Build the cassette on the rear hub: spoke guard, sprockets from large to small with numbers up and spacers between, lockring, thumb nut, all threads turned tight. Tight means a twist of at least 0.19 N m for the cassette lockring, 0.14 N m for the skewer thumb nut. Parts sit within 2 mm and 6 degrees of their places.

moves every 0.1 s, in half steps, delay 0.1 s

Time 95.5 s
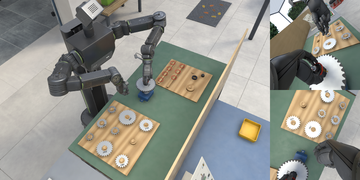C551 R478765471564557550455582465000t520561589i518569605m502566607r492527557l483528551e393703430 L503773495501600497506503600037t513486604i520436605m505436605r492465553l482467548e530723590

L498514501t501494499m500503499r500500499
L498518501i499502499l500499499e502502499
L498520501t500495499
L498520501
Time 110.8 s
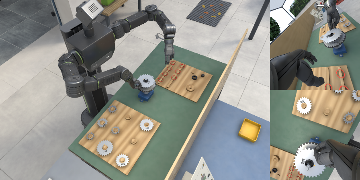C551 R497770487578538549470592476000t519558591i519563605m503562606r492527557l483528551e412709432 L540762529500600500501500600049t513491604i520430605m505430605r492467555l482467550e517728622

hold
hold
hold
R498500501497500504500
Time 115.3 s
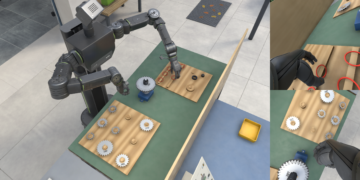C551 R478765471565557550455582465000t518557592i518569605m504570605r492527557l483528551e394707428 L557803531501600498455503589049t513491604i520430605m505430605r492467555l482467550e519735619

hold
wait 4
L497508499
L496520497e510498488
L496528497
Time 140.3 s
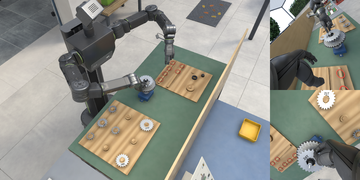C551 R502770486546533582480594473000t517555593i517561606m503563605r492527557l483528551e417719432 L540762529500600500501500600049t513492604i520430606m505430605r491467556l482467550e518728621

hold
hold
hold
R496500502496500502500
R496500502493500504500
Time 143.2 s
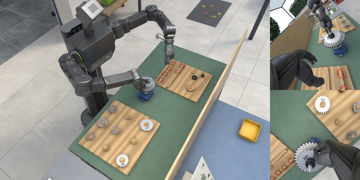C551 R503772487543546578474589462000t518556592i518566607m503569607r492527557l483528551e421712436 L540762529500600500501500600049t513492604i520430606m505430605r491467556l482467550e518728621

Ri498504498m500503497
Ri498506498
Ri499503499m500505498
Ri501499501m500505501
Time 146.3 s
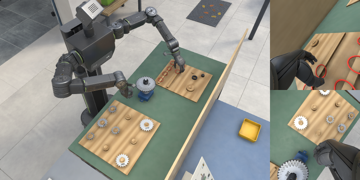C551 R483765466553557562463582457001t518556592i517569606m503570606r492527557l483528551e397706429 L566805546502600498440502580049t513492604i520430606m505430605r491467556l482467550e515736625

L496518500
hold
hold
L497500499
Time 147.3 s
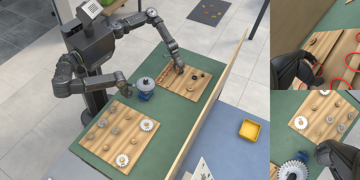C551 R483765466553557562463582457001t518556592i517569606m503570606r492527557l483528551e397706429 L566808546502600498440503580043t513489604i520432605m505433605r491467556l482467550e515736625

Lt500497500i500502500m500501500
Lt500496500i500502500m500502500r500500498l501500498
Lt500496500
Li500502500m500503500r500500497
Lt500496500i500502500l500500498
Lt500496499m500504499
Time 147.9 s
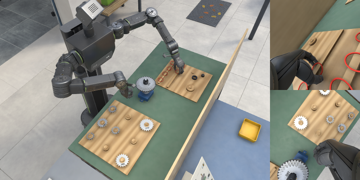C551 R483765466553557562463582457001t518556592i517569606m503570606r492527557l483528551e397706429 L566808546502600498440503580037t513485605i520436605m505435605r491467553l482467548e515736625

L498496501t500495499i500502500r500499499
L498486501r500499499l500500499
L497474499
L497464499
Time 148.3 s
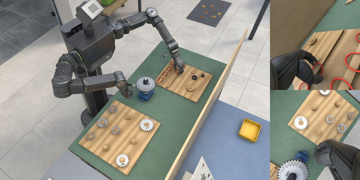C551 R483765466553557562463582457001t518556592i517569606m503570606r492527557l483528551e397706429 L566807546502600498440503580037t513485604i520436605m505436605r492466552l482467546e515736625

L496462500
L496472500
L497482499
hold
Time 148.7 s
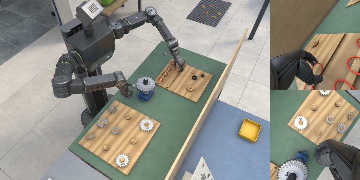C551 R483765466553557562463582457001t518556592i517569606m503570606r492527557l483528551e397706429 L566802546502600498440503580037t513485604i520436605m505436605r492466551l482467546e514736626

hold
hold
hold
L487490493500504500500
L475480484500510500500
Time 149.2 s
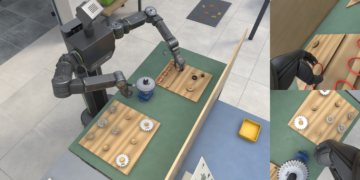C551 R483765466553557562463582457001t518556592i517569606m503570606r492527557l483528551e397706429 L566801546502600498441503580037t513485604i520436605m505436605r492466551l482467546e514735626

L458466468501520502500
L441454454501528502500
L428440441501534502500
L416432432501540502500
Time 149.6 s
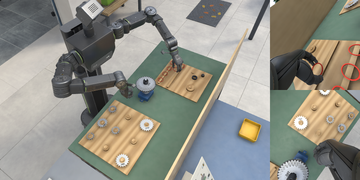C551 R483765466553557562463582457001t518556592i517569606m503570606r492527557l483528551e397706429 L558795540501600498451502587037t513485604i520436605m505436605r492466551l482467546e514735626

L409424426501544502500
L404424427502546504500
L403422425502546504500
L403422425502546504500e531478452
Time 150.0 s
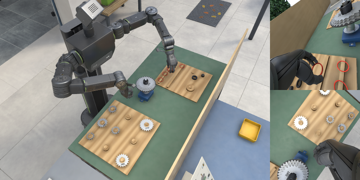C551 R483765466553557562463582457001t518556592i517569606m503570606r492527557l483528551e397706429 L544784528499600499473501596037t513485604i520436605m505436605r492466551l482467546e517733622

L405422424502546504500e533472444
R498500501 L405422424500546504500
L405422424499546503500
L403422425499546503500
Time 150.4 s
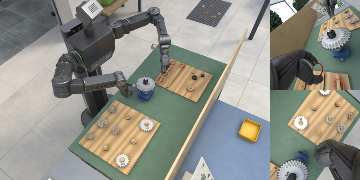C551 R483765466553557562463582457001t518556592i517569606m503570606r492527557l483528551e398706429 L528770514498600500501500600037t513485604i520436605m505436605r492466551l482467546e523729613

L403430425501544502500
L404442427502540504500
L409464426501530502500
L413484431e520476414
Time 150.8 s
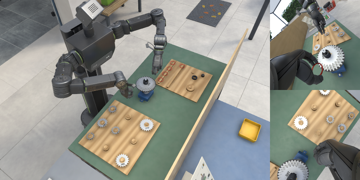C551 R483765466553557562463582457001t518556592i517569606m503570606r492527557l483528551e398706429 L514762503497600502521499598037t513485604i520436605m505436605r492466551l482467546e528725600

L423502441e514480429
L435516451
L454528468
L472534481
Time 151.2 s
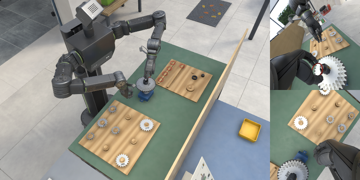C551 R483765466553557562463582457001t518556592i517569606m503570606r492527557l483528551e398706429 L505764495497600502523499597037t513485604i520436605m505436605r492466551l482467546e530722589

L486540491
L495538498
L496528502
hold
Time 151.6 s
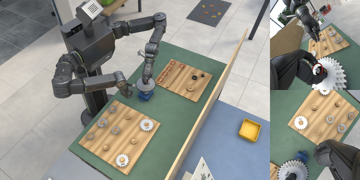C551 R483765466553557562463582457001t518556592i517569606m503570606r492527557l483528551e398706429 L503770494497600502523499597037t513485604i520436605m505436605r492466551l482467546e530724588

hold
hold
hold
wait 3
L500500504490500503500
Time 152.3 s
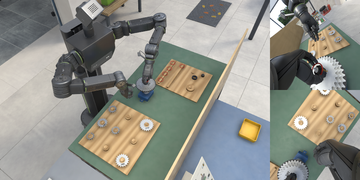C551 R483765466553557562463582457001t518556592i517569606m503570606r492527557l483528551e398706429 L503771494497600501523499597037t513485604i520436605m505436605r492466551l482467546e530725588

L501502506480500504500
L501506511471500504500
L502506512471500504500
L501506511477500503500
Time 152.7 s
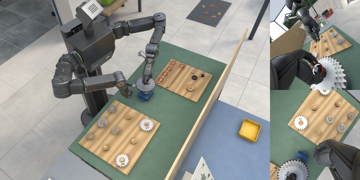C551 R483765466553557562463582457001t518556592i517569606m503570606r492527557l483528551e397706429 L504771495495599489523512597037t513485604i520436605m505436605r492466551l482467546e529728594

L498506505
L497504499
L496504497
L497502495
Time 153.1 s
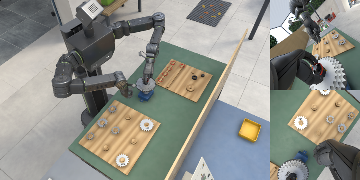C551 R483765466553557562463582457001t518556592i517569606m503570606r492527557l483528551e398706429 L504772495494598483523518596037t513485604i520436605m505436605r492466551l482467546e529730597

L497500495
L497500495508500498500
L495500496516500496500
L495502496522500495500
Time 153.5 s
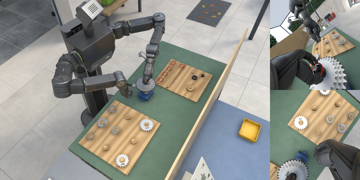C551 R483765466553557562463582457001t518556592i517569606m503570606r492527557l483528551e398706429 L504773495495599487523514596037t513486604i520436605m505436605r492466551l482467546e529729595

L495502496524500494500
L496502497518500495500
L498500501
hold
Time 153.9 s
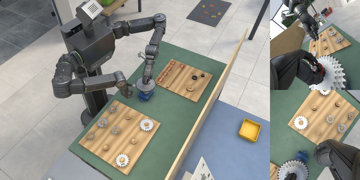C551 R483765466553557562463582457001t518556592i517569606m503570606r492527557l483528551e398706429 L503773494497600497523504597037t513486604i520437605m505436605r492466551l482467546e530727590

hold
hold
L498500501
L498504501
L498508501e500496496
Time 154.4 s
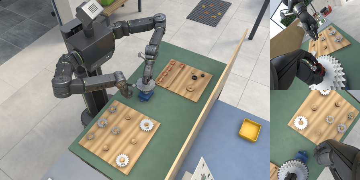C551 R483765466553557562463582457001t518556592i517569606m503570606r492527557l483528551e398706429 L503773494497600498523503597037t513486604i520437605m505436605r492466551l482467546e530727590

L498514501
L498518501
L498518501
L496514502
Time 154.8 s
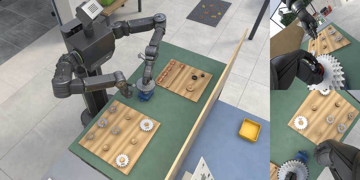C551 R483765466553557562463582457001t518556592i517569606m503570606r492527557l483528551e398706429 L503776494497600497523503597037t513486604i520437605m505436605r492466551l482467546e530727590

hold
hold
L498500501
hold
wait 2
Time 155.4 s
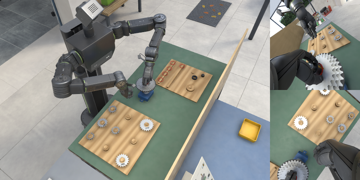C551 R483765466553557562463582457001t518556592i517569606m503570606r492527557l483528551e398706429 L503777494497600498523503597037t513486604i520437605m505436605r492466551l482467546e530728590

L498500501
hold
L498502501
hold
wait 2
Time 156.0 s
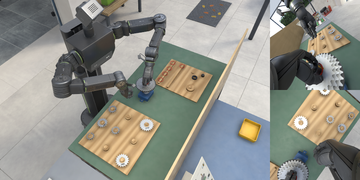C551 R483765466553557562463582457001t518556592i517569606m503570606r492527557l483528551e398706429 L503777494497600498523503597037t513486604i520436605m505436605r492466551l482467546e530728590

R500508491498506501500 Lt500497500m500501500
R502518478497512504500 Lt500501500i500501500m500501500
R504534461497522506500 Li500499500m500499500
R507548446497532506500 L498498501t500502500i500498500m500498500
R509560432496540509500 L498486501t500503500i500497500m500497500
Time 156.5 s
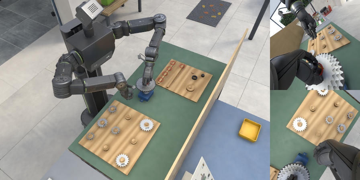C551 R484769462557559558458581459001t518556592i517569606m503570606r492527557l483528551e398707429 L503777494497600498523503597039t513487604i520436606m505435605r492466551l482467546e530728589

R510570422494546510500 L498468501t500504500i500497500m500497500
R512574416493550513500 L498444501t500504500i500495500m500496500r500500502l500500501
R513576414492550511500 L499426503
R513576414492552511500 L509422513502498499500l500500501
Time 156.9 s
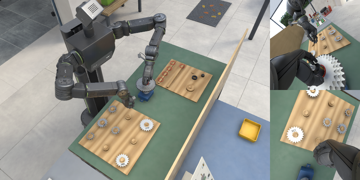C551 R486780449565564541444577469001t518556592i517569606m503570606r492527557l483528551e401711428 L504772494497600497523503597047t513491604i520431606m505431605r492466552l482467547e530725590

R513576414492552511500e543526504 L523428526502494499500r500500502l500500501
R513572418492548511500e543530504 L549450549502490499500l501500501
R513566427492544511500e539542502 L572472571502486499500l501500501
R510554442493536508500e532542501 L590490588502484499500r500500501l500500501
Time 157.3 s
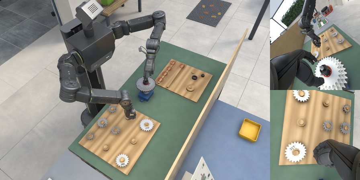C551 R489792435569569521433572483001t518556592i517569606m503570606r492527557l483528551e407715428 L508762499498600498520502598049t513491604i520430605m505430605r492466555l482467548e528723597

R508540455495528507500 L597498596504484498500l500500501
R504524473 L598500599504482498500l500500501
L597502598504482498500
L595502592503482496500
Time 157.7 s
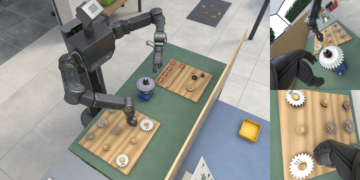C551 R490798428569572510429569491001t518556592i517569606m503570606r492527557l483528551e410719429 L524761513498600499511501599049t513492604i520430605m505430605r492466555l482467549e523727612

L585502584503484496500
L568502568504488498500
R497500499500502500500 L550500551504490498500
L529500530
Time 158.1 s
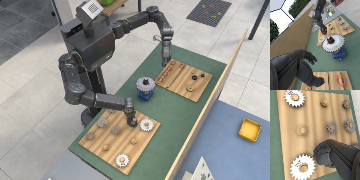C551 R490799428569572509428569492001t518556592i517569606m503570606r492527557l483528551e410719429 L537762526499600500502500600049t513492604i520430605m505430605r492466555l482467549e518729620

hold
hold
L499498503
hold
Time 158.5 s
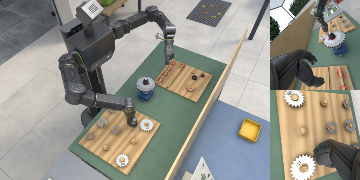C551 R490799427569572508428569492001t518556592i517569606m503570606r492527557l483528551e410719429 L540762529500600501500499600049t513492604i520430605m505430605r492466555l482467549e518730621

hold
hold
hold
hold
L496498500
hold
hold
L497498499
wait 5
R506506503499500498500
R514512504
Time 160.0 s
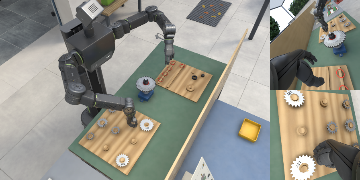C551 R491799428569572508428569492001t518556592i517569606m503570606r492527557l483528551e410720429 L540761529500600501500499600049t513492604i520430605m505430605r492466555l482467549e518730621

R519522506
R518526504
R513528502
R505524502
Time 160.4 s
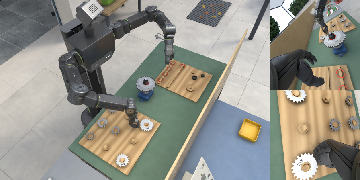C551 R494803428569572508429570492001t518556592i517569606m503570606r492527557l483528551e414722430 L540762529500600501500499600049t513492604i520430605m505430605r492466555l482467549e518730621

R501516502
R498508501
Rm500501499
Rm500502499
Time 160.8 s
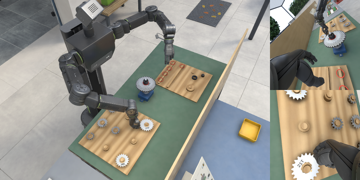C551 R494805428569572508429569492000t518556592i517568606m503568605r492527557l483528551e415723430 L540761529500600501500499600049t513492604i520430605m505430605r492466555l482467549e518730621

Rm501504499
Ri501500499m501506500
R500502500i501501499m501508501
R506500499i501501500m500507502
R512498501i500500501
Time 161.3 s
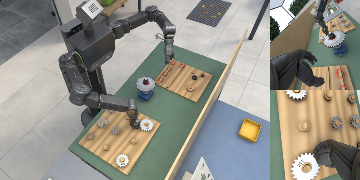C551 R494804428569572508428569492001t518556592i518569605m504570605r492527557l483528551e415723430 L540761529500600501500499600049t513492604i520430605m505430605r492466555l482467549e518730621

R519498501m499505502
R522500502500500496500m499503502
R520500503500500491500m499500501
R518500504500500484500m500499500
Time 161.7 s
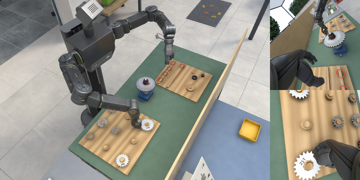C551 R498804429570571508430571492001t518556592i518569606m503571606r492527557l483528551e417724431 L540762529500600501500499600049t513492604i520430605m505430605r492466555l482467549e518730621

R513498502501500481500m500498499
R510496502502500483500m501498498
Rm501499498
R503498501501500493500m501500498
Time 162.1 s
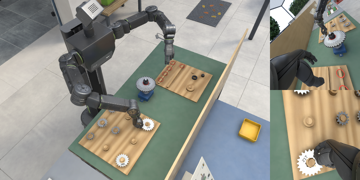C551 R500804429575565509435576492000t518556592i518569606m504568604r492527557l483528551e416725430 L540761529500600501500499600049t513492604i520430605m505430605r492466555l482467549e518730621

Rm500501500
Rm500502501
Rm499502502
Rm499502502
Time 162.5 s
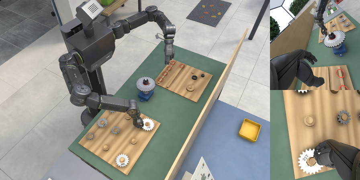C551 R500804429576564509436577492000t518556592i518569606m504569605r492527557l483528551e415725430 L540761529500600501500499600049t513492604i520430605m505430605r492466555l482467549e518730621

Ri500494500m499495502
Ri500491500m499492501
hold
Rt500499500i499492499m500496500
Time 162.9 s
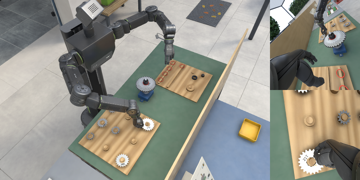C551 R500804429576564509436577493000t518555593i518563606m502564607r492527557l483528551e415725430 L540761529500600501500499600049t513492604i520430605m505430605r492466555l482467549e518730621

Ri499489498m500496500
Rt500501499i499491498m500495500
Rt500503499m500494500
Rt500504499
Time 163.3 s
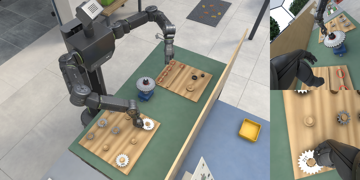C551 R500804429576564509436577492000t517553594i517560605m502563608r492527557l483528551e415725430 L540761529500600501500499600049t513492604i520430605m505430605r492466555l482467549e518730621

Rm500495499
hold
hold
R498498501500500496500
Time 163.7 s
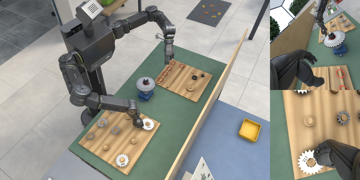C551 R500804429576564509436577492000t517554594i517561605m502563608r492527557l483528551e415725430 L540761529500600501500499600049t513492604i520430605m505430605r492466555l482467549e518730621

R498496501502500490500
R496494500501500481500
R494492501503500476500
R489490501504500469500
